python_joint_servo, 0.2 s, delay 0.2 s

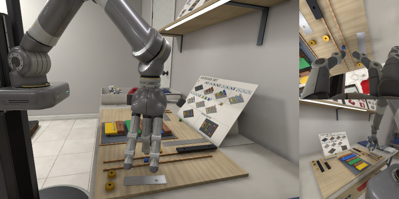R joints 21 37 -20 98 1 56 44, 524 -336 95, 0 -1 -100, -28 -96 0, 20, tips 0 -23 176, 30 122 159, 0 20 178, -30 122 160. Torso joints 734. Base. Camera 448 -776 341, 16 96 -23, 99 -16 4
arm.servo_j([0.367, 0.647, -0.342, 1.703, 0.013, 0.974, 0.773])
arm.gripper.move(0.020)
arm.move_thumb(0.000, -0.023, 0.176)
arm.move_index(0.030, 0.122, 0.159)
arm.move_middle(0.000, 0.020, 0.178)
arm.move_ring(-0.030, 0.122, 0.160)
torso.move(0.734)
base.move(0.000, 0.000, 0.000)

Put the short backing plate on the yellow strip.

arm.servo_j([0.511, 0.716, -0.280, 1.622, -0.011, 0.966, 0.485])
arm.gripper.move(0.021)
arm.move_index(0.030, 0.125, 0.156)
arm.move_middle(0.000, 0.021, 0.178)
arm.move_ring(-0.030, 0.125, 0.157)
